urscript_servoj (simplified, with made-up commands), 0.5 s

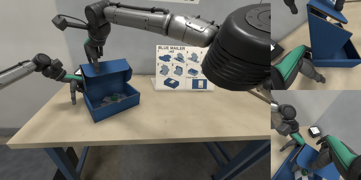R joints 133 3 -104 54 99 -57 27, 696 85 213, 9 2 -100, 89 44 10, 52, tips 15 1 125, 15 93 125, 7 43 75, -10 41 66, -21 39 60. L joints 100 30 -74 47 111 -74 -21, 687 148 52, -32 -26 -91, -74 67 7, 72, tips 15 12 123, 15 -106 124, 6 -44 74, -10 -40 66, -22 -39 60. Torso joints 126. Base. Camera 223 -16 378, 83 -16 -53, -16 -99 5
right: servoj([2.3247, 0.0508, -1.8237, 0.9417, 1.7344, -1.0006, 0.4788])
right: rq_move(116)
right: set_thumb([0.015, 0.001, 0.125])
right: set_index([0.015, 0.093, 0.125])
right: set_middle([0.007, 0.043, 0.075])
right: set_ring([-0.010, 0.041, 0.066])
right: set_little([-0.021, 0.039, 0.060])
left: servoj([1.7487, 0.5159, -1.2847, 0.8171, 1.9364, -1.2973, -0.3663])
left: rq_move(63)
left: set_thumb([0.015, 0.012, 0.123])
left: set_index([0.015, -0.106, 0.124])
left: set_middle([0.006, -0.044, 0.074])
left: set_ring([-0.010, -0.040, 0.066])
left: set_little([-0.022, -0.039, 0.060])
set_torso([0.126])
set_base([0.000, 0.000, 0.0000])

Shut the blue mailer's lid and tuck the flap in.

right: servoj([2.3703, 0.0985, -1.8718, 1.0518, 1.7490, -0.9684, 0.5363])
right: rq_move(165)
right: set_thumb([0.014, 0.010, 0.125])
right: set_index([0.015, 0.078, 0.125])
right: set_middle([0.007, 0.043, 0.074])
right: set_little([-0.021, 0.039, 0.059])
left: servoj([1.7529, 0.5182, -1.2840, 0.8209, 1.9362, -1.2991, -0.3632])
left: set_thumb([0.015, 0.013, 0.123])
left: set_little([-0.021, -0.039, 0.060])
set_torso([0.125])
